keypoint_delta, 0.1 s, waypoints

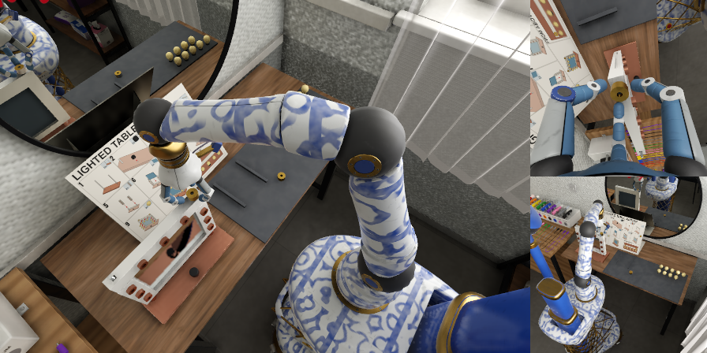R -173 620 321, 0 100 0, 12 0 -99, 40, tips 0 -28 146, 24 14 146, -24 14 146. Base. Camera 905, 0 86 51, 100 0 0

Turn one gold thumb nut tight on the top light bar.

R500500500478500478522500521t500508500i494497500m506496500 B500499500
